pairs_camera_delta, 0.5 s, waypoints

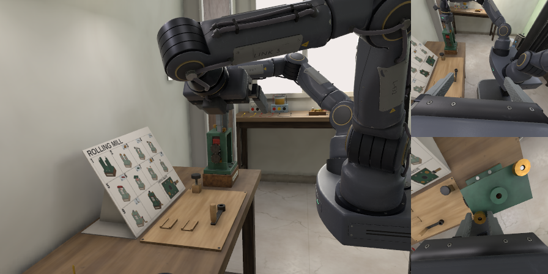R 70 -35 1317, 5 98 19, 59 -19 78, 33. L 60 -60 657, 41 29 87, 90 2 -43, 110. Base. Camera 459, -5 -98 -19

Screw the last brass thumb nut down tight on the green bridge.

R: position x=+0 y=+1 z=+1 rotation rx=-2.8 ry=-58.6 rz=-11.6 | L: position x=+0 y=+0 z=+0 rotation rx=+0.0 ry=+0.0 rz=+0.0 | base forward=+0 left=+0 turn_left=+0.0
